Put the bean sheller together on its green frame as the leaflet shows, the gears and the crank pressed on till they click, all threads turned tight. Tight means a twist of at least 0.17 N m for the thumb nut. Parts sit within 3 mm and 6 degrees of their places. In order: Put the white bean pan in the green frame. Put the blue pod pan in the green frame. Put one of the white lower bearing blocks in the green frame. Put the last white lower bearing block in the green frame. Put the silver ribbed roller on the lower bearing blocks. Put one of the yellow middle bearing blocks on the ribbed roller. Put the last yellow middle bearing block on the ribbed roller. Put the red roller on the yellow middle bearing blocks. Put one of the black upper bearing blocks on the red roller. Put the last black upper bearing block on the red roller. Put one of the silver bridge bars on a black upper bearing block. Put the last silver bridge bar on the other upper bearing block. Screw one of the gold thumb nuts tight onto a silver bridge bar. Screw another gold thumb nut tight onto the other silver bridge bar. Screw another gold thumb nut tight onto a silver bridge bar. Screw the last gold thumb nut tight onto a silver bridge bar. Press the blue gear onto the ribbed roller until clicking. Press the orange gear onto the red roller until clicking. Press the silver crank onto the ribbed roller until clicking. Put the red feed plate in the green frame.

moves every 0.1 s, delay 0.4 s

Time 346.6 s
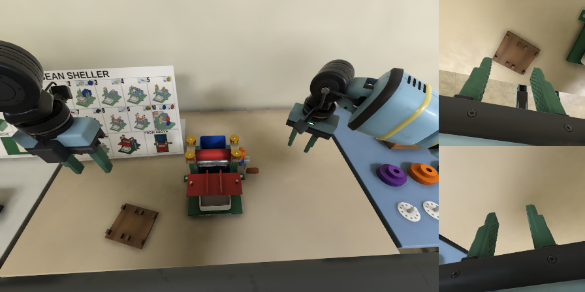C550 R560606339500600500414500551038e616561287 L431587305502600499600498506052e368537262 E497550

hold
hold
hold
hold
hold
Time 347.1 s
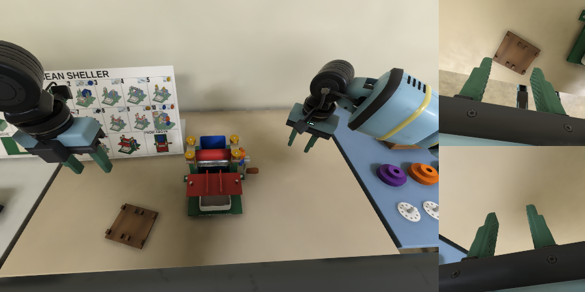C550 R560607339500600500414500551038e616561287 L431587305501600499600499506052e368537262 E497550

hold
hold
hold
hold
hold
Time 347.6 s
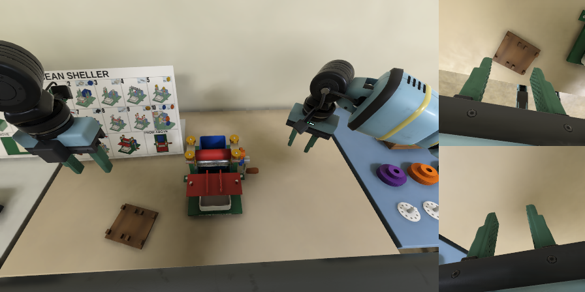C550 R560607339500600500414500551038e616561287 L431587305501600499600499506052e368537262 E497550

done
